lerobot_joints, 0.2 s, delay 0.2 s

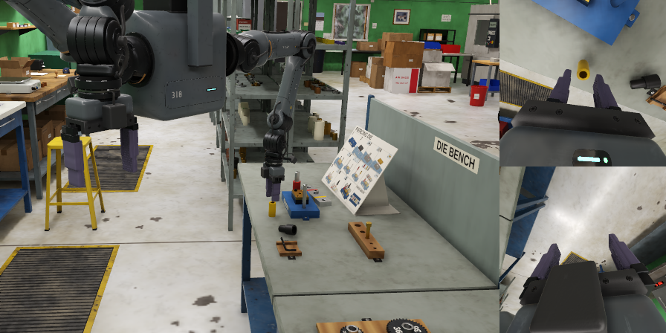R joints 2 127 -6 115 -70 32 118, 353 -497 480, 0 0 -100, 0 -100 0, 94. L joints -10 98 -84 120 5 -22 -33, 26 480 82, 0 0 -100, 85 -53 0, 43. Torso joints 627. Base. Camera 1008 -969 730, -58 76 -29, 79 61 3
{"right_j1.pos": 2.4, "right_j2.pos": 126.9, "right_j3.pos": -5.8, "right_j4.pos": 115.3, "right_j5.pos": -69.8, "right_j6.pos": 31.7, "right_j7.pos": 118.4, "right_grip.pos": 100, "left_j1.pos": -9.7, "left_j2.pos": 98.2, "left_j3.pos": -84.3, "left_j4.pos": 120.2, "left_j5.pos": 4.6, "left_j6.pos": -22.2, "left_j7.pos": -32.7, "left_grip.pos": 46, "t1.pos": 626.5, "forward.pos": 0.0, "left.pos": 0.0, "turn_left.pos": 0.0}

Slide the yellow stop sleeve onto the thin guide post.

{"right_j1.pos": 2.4, "right_j2.pos": 126.9, "right_j3.pos": -5.8, "right_j4.pos": 115.3, "right_j5.pos": -69.8, "right_j6.pos": 31.7, "right_j7.pos": 118.4, "right_grip.pos": 100, "left_j1.pos": -9.3, "left_j2.pos": 92.7, "left_j3.pos": -83.3, "left_j4.pos": 114.5, "left_j5.pos": 2.6, "left_j6.pos": -21.6, "left_j7.pos": -32.4, "left_grip.pos": 46, "t1.pos": 626.6, "forward.pos": 0.0, "left.pos": 0.1, "turn_left.pos": 0.0}
